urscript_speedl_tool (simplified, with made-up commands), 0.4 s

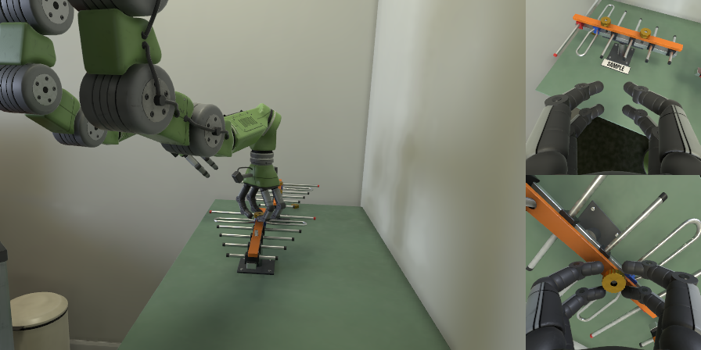R 4 339 1056, 0 100 0, -70 0 72, 21, tips 19 -19 131, 18 18 130, -18 18 130, -18 -18 130. L -166 269 1357, 68 71 20, 29 -1 -96, 26, tips 18 21 147, 18 -21 147, -18 -21 147, -18 21 146. Base. Camera 444, 1 20 98, 100 -4 0

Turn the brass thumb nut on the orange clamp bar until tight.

right: speedl(in_tool([-0.001, 0.001, 0.001, 0.00, 0.00, -2.07]), a=5)
right: rq_move(220)
right: set_thumb([0.000, 0.007, 0.000])
right: set_index([0.000, -0.007, 0.001])
right: set_middle([0.000, -0.007, 0.000])
right: set_ring([0.000, 0.005, 0.000])
left: speedl(in_tool([0.000, 0.000, 0.000, 0.00, 0.00, 0.00]), a=5)
left: rq_move(202)
left: set_thumb([0.000, 0.000, 0.000])
left: set_index([0.000, 0.000, 0.000])
left: set_middle([0.000, 0.000, 0.000])
left: set_ring([0.000, 0.000, 0.000])
set_base([0.000, 0.000, 0.000])
